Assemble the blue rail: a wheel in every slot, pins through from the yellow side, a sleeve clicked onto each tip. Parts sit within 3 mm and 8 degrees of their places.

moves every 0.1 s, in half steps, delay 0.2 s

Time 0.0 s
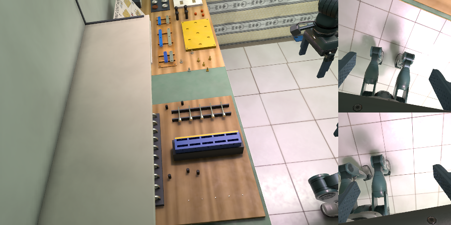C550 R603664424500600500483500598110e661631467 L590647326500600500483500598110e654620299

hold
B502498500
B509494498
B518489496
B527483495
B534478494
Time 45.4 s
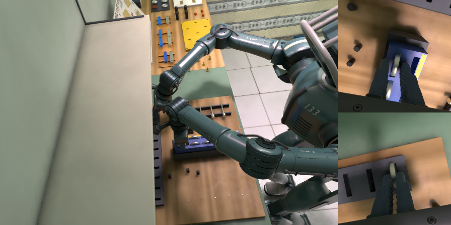C550 R458730437458591497495500600007e535674489 L488720386500600501494499600017e540654333

R500482500 L500486500
R502462498 L502474498500500500511
R509434489 L511466481
R520418473 L523466459
R538422448 L534474436
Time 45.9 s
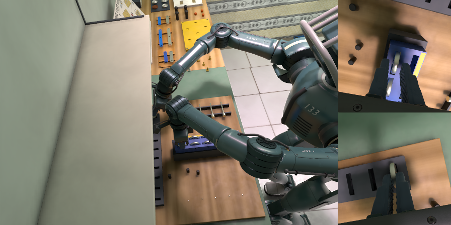C550 R458727437458591497495500600006e535672489 L488717386500600500494500600022e540653333

R555444427500500496500 L543488423
R564464416501500484500 L546496415e540478414
R566476410502500470500e481472431 L546496415
R566488408503500458500e476482412 L546494417
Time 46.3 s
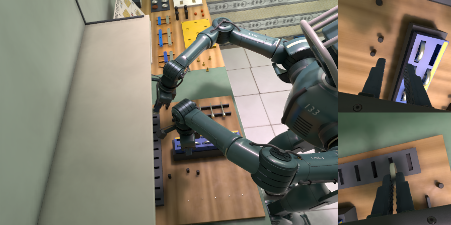C550 R465712427459591497495500600006e535665486 L495712374499600501494499600028e545648319

R566498408503500454500e476492404 L546494417
R562506414503500458500 L541496425
R555508424502500468500 L536498438
R544508443501500480500 L525498456
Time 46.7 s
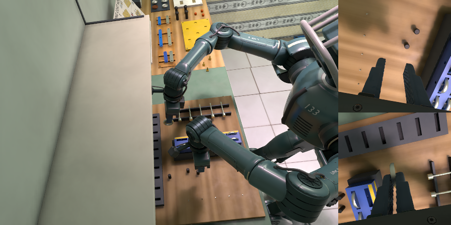C550 R481709406488599500494500600006e530661465 L506711355499600501494499600028e557645299

R529506462 L516498471
R513504483498500498500 L507498486
R504502494
R500500500 L500500500
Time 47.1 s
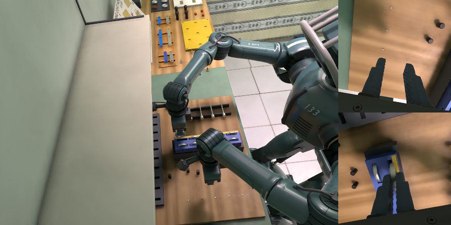C550 R488710396500600501494499600006e529662457 L510711347499600501494499600028e562646293

hold
R500502500
R498510500
R498522500
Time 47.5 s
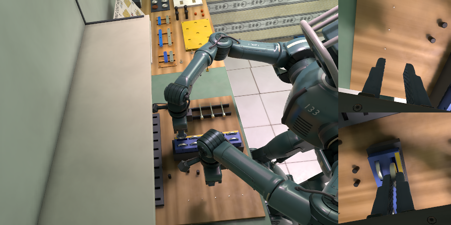C550 R489710395500600500494500600006e529662457 L511711346500600501494499600028e562646292

R498530500
R500534502
R500530502
R500526500500500500511
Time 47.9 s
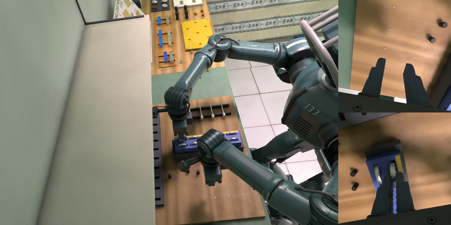C550 R489715395500600500494500600006e529664457 L511711346500600501494499600028e562646292

R500516500
hold
hold
R500496500 L500502500500502500497
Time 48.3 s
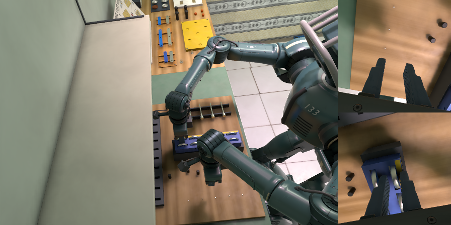C550 R489719395500600500494500600017e528667458 L511711346500600501494499600028e562646292

R500482500 L496504506
R496470504500504502511 L489510511500502502500
R477476520500522506500 L483516519500506504500
R459492543501546510500 L476522526499512508500
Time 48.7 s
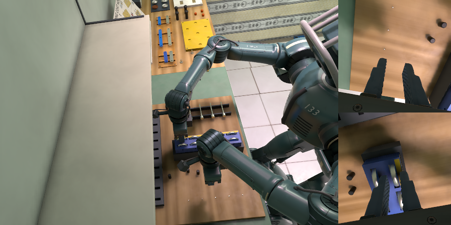C550 R488717395500600500495500600017e528666458 L510711347500600501495499600025e562646293

R466500558503572514500 L470528536499522516500
R488502561507588518500 L465534542501532522500
R506510557509594521500e512476535 L463536544504540526500e483512511
R513520553513598519500 L461538546506546528500e485516507
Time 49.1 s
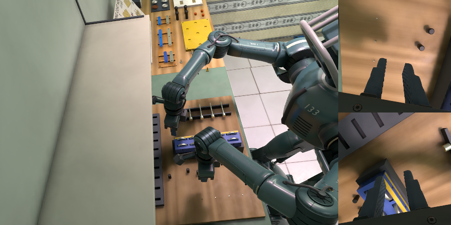C550 R482715404492600503532500595028e529664462 L505716353492600500506500600025e558648296

R513528551515598515500 L461536545508542527500
R511534551517598513500 L463534544509534523500
R510542555517590509500 L470530536507524516500
R510544555516576505500 L476522528505516510500
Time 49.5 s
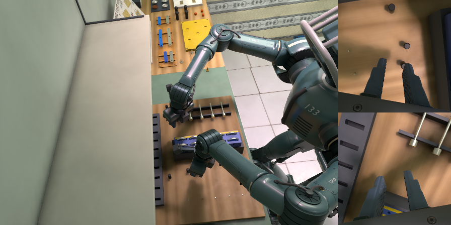C550 R485720415488597521586500551028e531660467 L497724362475596510536500593025e554651298

R509538545510548503500 L483516519
R506528530506524500500 L487510513502502502500
R503514516 L494506506
hold
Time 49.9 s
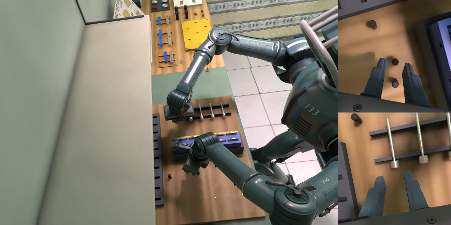C550 R487728425497594533600500508028e530663467 L492729368470594515545500589025e550656301

hold
hold
R500514504 L502516500
R499528508 L502532500
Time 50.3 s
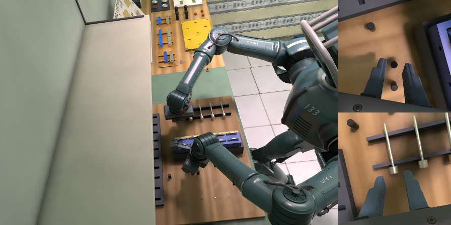C550 R487729427498594534600500506028e530664468 L492729368469594516545500589025e550656301

R499534512 L502540500
R501530510500500500472 L500534502500500500483
R502516506 L500520500
R500506502 L500508500
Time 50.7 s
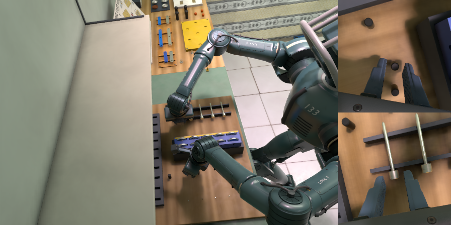C550 R487734428498594534600500506027e530666469 L492735368469594516545500589025e549658301

L500500500
R500498500 L500498500
R500486500500504500500 L500486500
R500472500500514500500 L500468500e506480502
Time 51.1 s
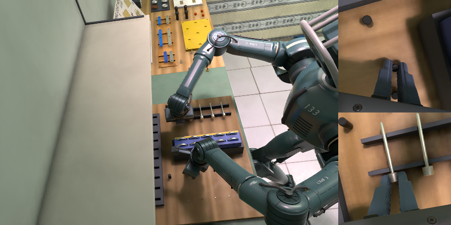C550 R487736429498594534600500506013e530667470 L492737368469594516545500589009e548660302

R500468498500540500500 L496444504500500500497
R498474498500568500500 L492430505498496498500
R498480496500586500500 L490438505493474482500
R498484494500594500500e496506476 L494458506486450463500
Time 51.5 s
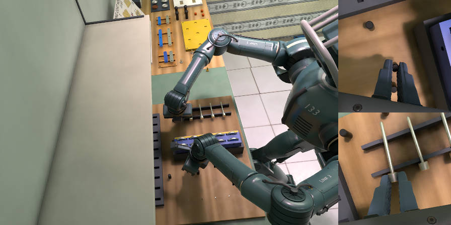C550 R487731429505594534599500486012e530666469 L491729369470594515545500589009e549656302

R498488494500596500500e497502480 L498474506487434451500
R498490496500598500500e499504492 L500484504492428445500
R498488494500596500500e500508504 L500490502500426444500
R498488494500598500500 L498490502508426444500
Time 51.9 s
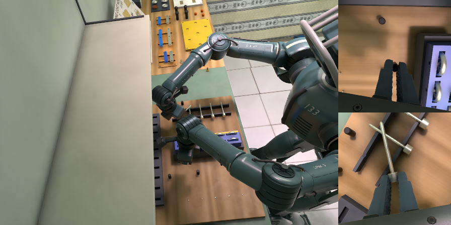C550 R486727428525594523569500427012e529667463 L490720370493600501509499600008e545652313

R500490496500596500500 L498492502516428447500
R500490496500596500500 L498492502521428449500
R500490496500598500500 L498494504527426452500
R500488494500598500500 L498496504533426456500
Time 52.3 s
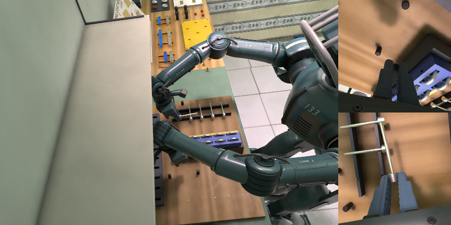C550 R486725426534594499497500400012e529668469 L490718370533592519451499587008e538663325

R500488494500598500500 L498502504541426463500e515538423
R500486494500598500500 L498506502546426469500
R503486492500598500500e530470558 L500510502550426475500
R503486492500596500500 L498510504551428479500
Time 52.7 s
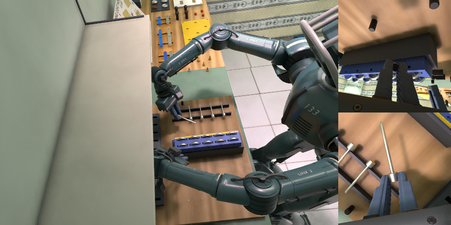C550 R486723425527594479439500421012e532666478 L490718371537574557416500555008e539670317

R503486488500588500500 L498508506549434487500
R501490486500578500500 L497508510544442495500
R503502484500554500500 L499510514530460498500
R501512484500528500500 L499510518514482501500e517516483
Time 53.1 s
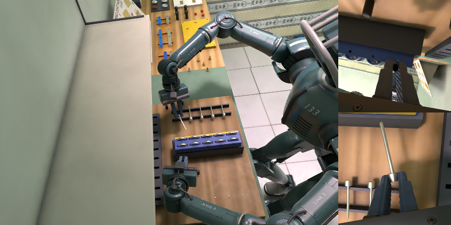C550 R487720423508594467403500475012e538660489 L489720372507544590400500508008e550680293

R501514490500512498500 L499506514504494500500
R500506496
R500500500500500500500
L500500500
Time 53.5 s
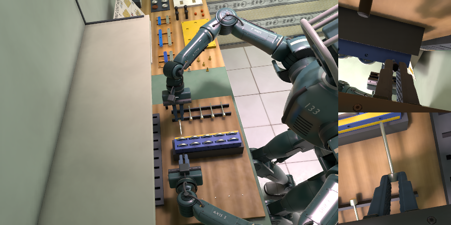C550 R487722420502594466400500495012e539658490 L489722375494534594400500494008e555685287

hold
R500500500
hold
R500502502
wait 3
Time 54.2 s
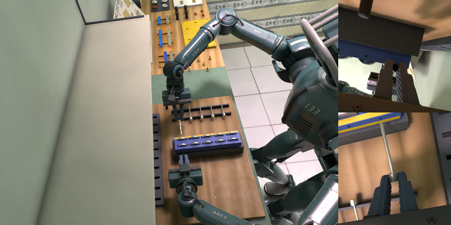C550 R487722421502594466400500494012e539658490 L489722375495535594400500494008e555685287

R500506494 L500504500
R503510488 L502506500
R503510484 L502506500
R501504482 L500502500
R502500476498502500500
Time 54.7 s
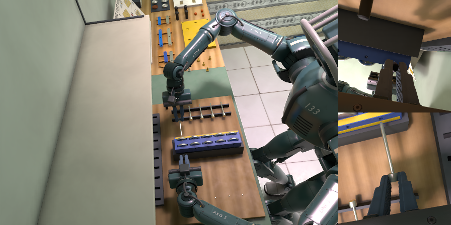C550 R487723419502594466400500494012e539658489 L489723375495535594400500494008e555686287

R502500470
R502500466
R502500466
R502500468
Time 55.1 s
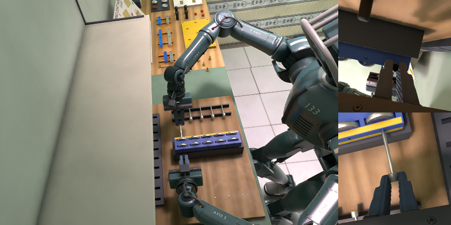C550 R488724414502594465400500495012e537658485 L489723375495535594400500494008e555686287

R502500468
R502500468
R502500468
R502500470
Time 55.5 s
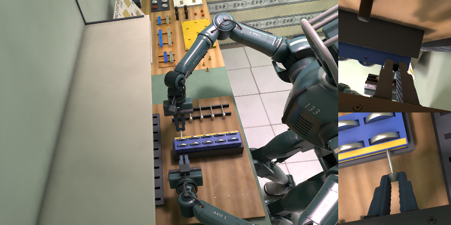C550 R488724408502594465400500495012e535658482 L489723375495535594400500494008e555686287

R502500472
R501500484
hold
R500500500
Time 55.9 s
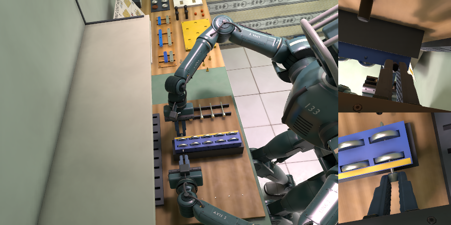C550 R488724401502594465400500495012e534658477 L489723375495535594400500494008e555686287

hold
L500500500500500500507
hold
R500500500500500500510
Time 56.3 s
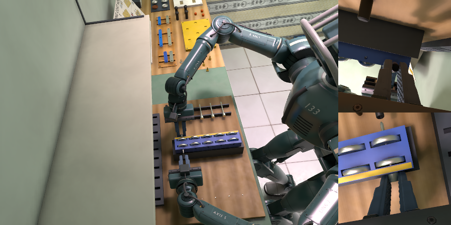C550 R488724401502594465400500495012e534658477 L489723375495535594400500494010e555686287

R500500500500500500506
hold
R500498506
R499498514
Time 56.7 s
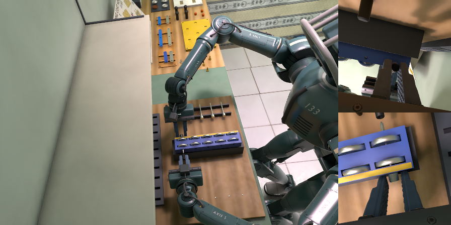C550 R488724401502594465400500495018e534658477 L489723375495535594400500494011e555686287

R497498518
R497498516
R499498510
R500498504
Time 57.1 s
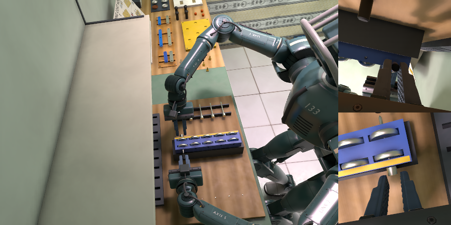C550 R488723404502594465400500495018e534658478 L489723375495535594400500494011e555686287

hold
R500500500500500500481
hold
hold
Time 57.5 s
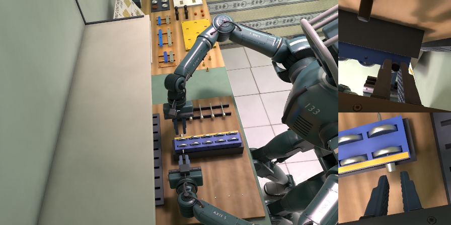C550 R488723404502594465400500495017e535658479 L489723375495535594400500494011e555686287

hold
L500500500500500500490
R500500498 L500500506
R500500494 L499500514
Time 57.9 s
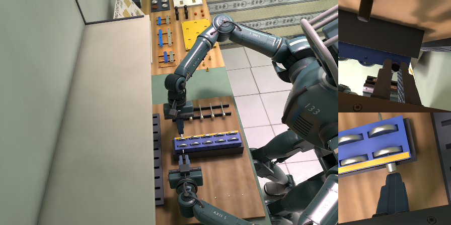C550 R488723404502594465400500495000e535658479 L489723375495535594400500494011e555686287

R501500492 L501500522500498500500
L500500524
R500500494 L501500522502500500500
R503500490498498500500 L501500520
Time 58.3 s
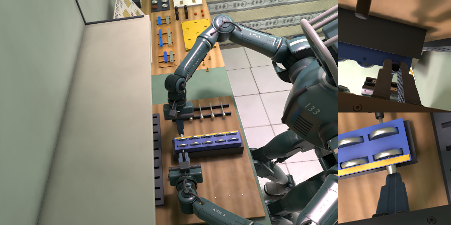C550 R488723404502594465400500495000e534657479 L489723379494535594400500493011e554686289

R503498484494498500500 L503500518502502500500
R505496478492498499500 L506500524
R506496472492498499500 L508500529502504500500
R508496466 L508500533
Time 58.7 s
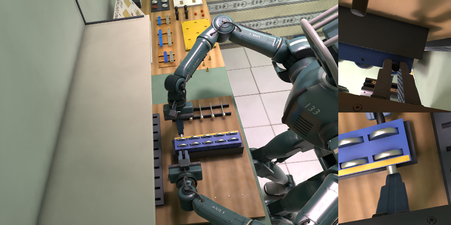C550 R488723403502594465400500495000e534658479 L489723380494534594400500493011e553686289

R508496466492498499500 L508500535
L508500533504504498500
hold
hold
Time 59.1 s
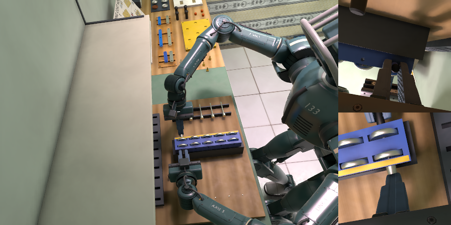C550 R488723403502594465400500495000e534658478 L489723381494534594400500493011e553686290

L508500529
R505498480494498500500 L507500518502504500500
R503498492496498500500 L503500508502502500500
R502500500498498500500 L502500502500500500500
R500502504500500500500 L500500496
R500502506 L500500494
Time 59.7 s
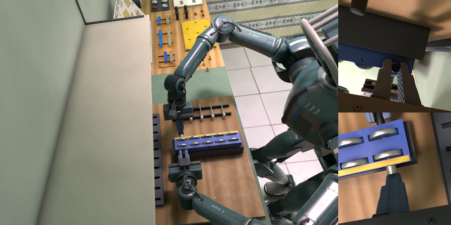C550 R488723403502594466400501495000e534658478 L489723381494534594400500494011e553686290

hold
hold
hold
L500500494500500500511
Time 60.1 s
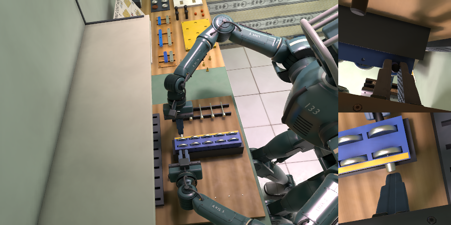C550 R488723404502594466400500495000e534658479 L489723381494534594400500494011e553686289

hold
hold
hold
R500494506 L499498492
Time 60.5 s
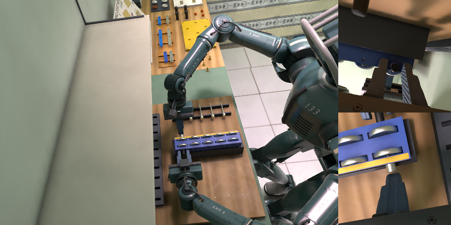C550 R488723404502594466400500495000e534658479 L489723380494534594400500493022e553686289

R499480514 L500496476
R502476524500482500528 L507484454500500500504e522484475
R506484532500452500500 L516464439
R510498535500426500500 L522458441488518501500
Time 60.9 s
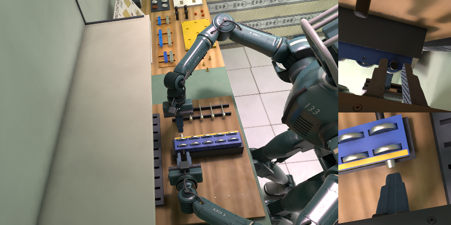C550 R488720407504594466400500490002e535657481 L490722375494534594400500493024e555685287

R510506529500412500500 L525466460466548504500
R511512521500404500500 L521480481447572509500
R509512517500402500500 L519490491441580516500e427434603
R509510515500400500500 L518496495442580524500e441434606
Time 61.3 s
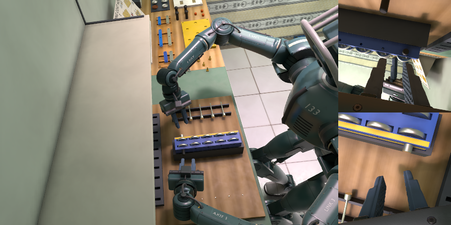C550 R490720412520594472418500443028e534662480 L494715366512548587401499515026e556679286

R509510515500400500500 L518496497446580532500
R507510515500402500500e489506453 L516498499451582541500
R507508515500402500500e493498457 L514500499457582545500
R509508513500402502500 L514500499465580550500
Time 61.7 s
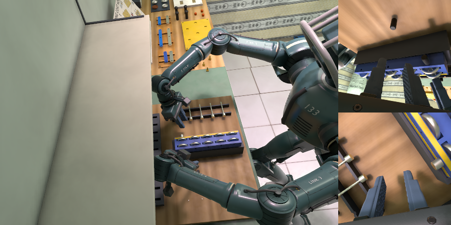C550 R492722416534594491476500403028e530666470 L497714365538581544426499567026e544666306

R509508513500400502500 L514500501474580556500
R509508513500402500500 L514504501484578559500
R509508513500402500500 L512508501492578560500e535464458
R511510515500402500500 L510512501500578560500e540480441
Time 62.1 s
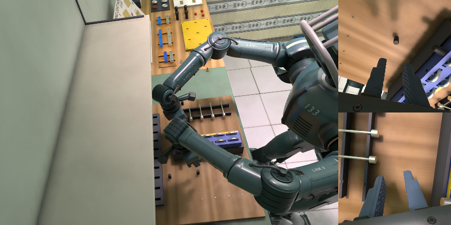C550 R494724419529594518553500415028e529666463 L501714365512599503483499599026e546653311

R511510519500402500500 L510518503508580561500e545500423
R513510519500408500500 L508534505513566547500e535522432
R513512521500414500500 L502558504510542529500
R513514523500430500500 L496566502505520512500
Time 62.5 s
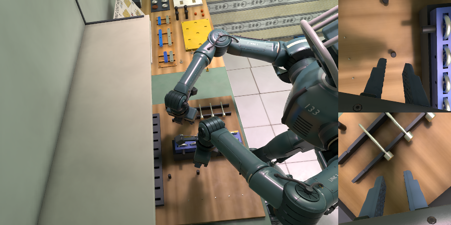C550 R496726422513594531592500461028e529664465 L502717366476597508532500595026e553650301

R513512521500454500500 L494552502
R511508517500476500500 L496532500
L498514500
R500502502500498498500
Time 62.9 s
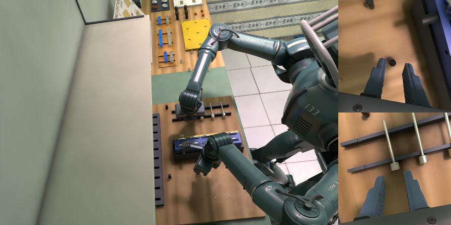C550 R499729427498594534600501505028e532663474 L501729366469594515545500589026e553658295

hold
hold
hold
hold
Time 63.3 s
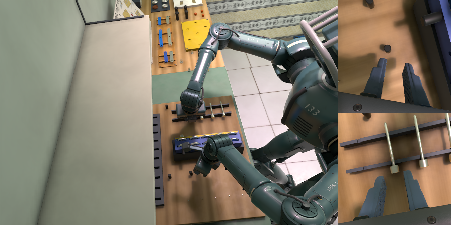C550 R499729427498594534600500506028e532663474 L501729366469594515545500589026e553658295

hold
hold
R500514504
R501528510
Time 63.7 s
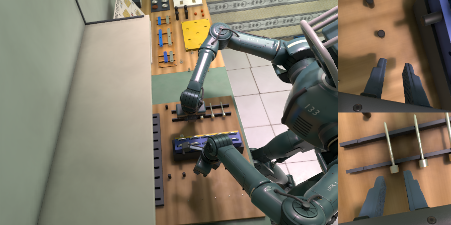C550 R499729427498594534600500506028e532663474 L501729366469594515545500589026e553658295

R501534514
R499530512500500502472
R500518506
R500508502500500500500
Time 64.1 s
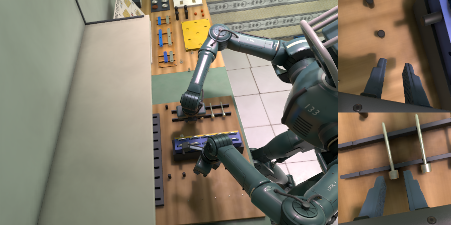C550 R499734429498594534600500506028e531665475 L501729366469594515545500589026e553658295

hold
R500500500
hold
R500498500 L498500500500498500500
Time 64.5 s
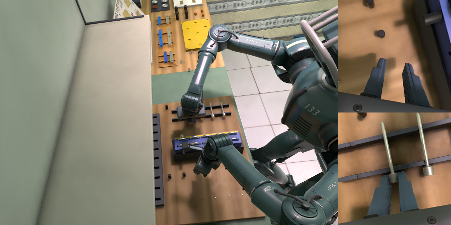C550 R499736430498594534600500506012e531667476 L501729366469594515545500589026e553658295

R500486500500504500500 L494500500500486500500
R500474500500510500500 L488500497500470500500
R500472500500532500500 L486500497500446500500
R498476498500558500500 L486500497500426500500
R498480496500576500500e497496484 L488500497500414500500e476476555
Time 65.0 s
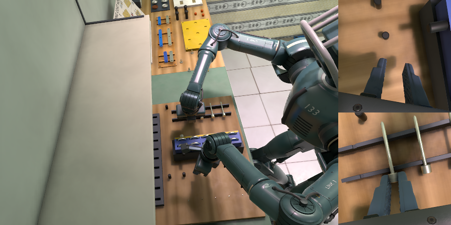C550 R499732430500594534600500500012e532665476 L500729366468594510531500595026e552657297

R498484496500584500500e497498486 L490500497500406500500e476476563
R498486496500588500500e499500492 L490500499500402502500
R498488494500590500500 L492502499500400500500
R500490494500590500500 L492500497500400500500
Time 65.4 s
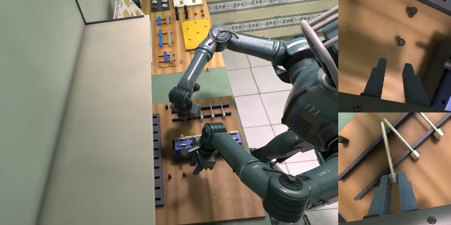C550 R498728429518594529585500448012e531665473 L497729365468594489469500595026e548653307

R500490494500590500500 L492500497500400500500
R500490496500590500500 L494500500500400500500
R500490496500590500500 L494500500500402500500
R500490496500590500500 L494500500500402500500e483514549
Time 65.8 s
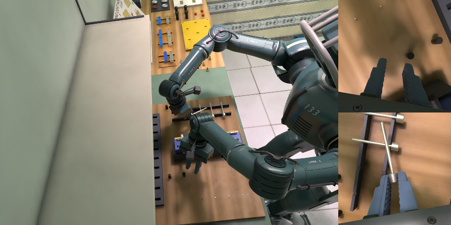C550 R498726427532594512537500407012e531666474 L496729365483594471414500551026e543653320

R500490496500588500500 L492500499500404500500
R500490496500588500500e521486544 L492500499500402502500
R500490494500590500500e525484546 L492500499500402502500
R501488492500590500500e527482546 L492500499500402500500
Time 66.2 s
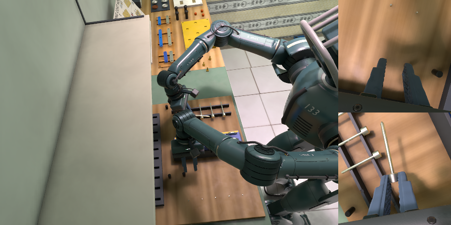C550 R499724427533594491473500404012e534665482 L494729365506594467402500482026e539656329

R502488494500590500500 L492500499500402500500
R502488494500588500500 L492500499500404500500
R503486492500588500500 L490500499498402500500
R501488488500580498500 L488500499500408500500
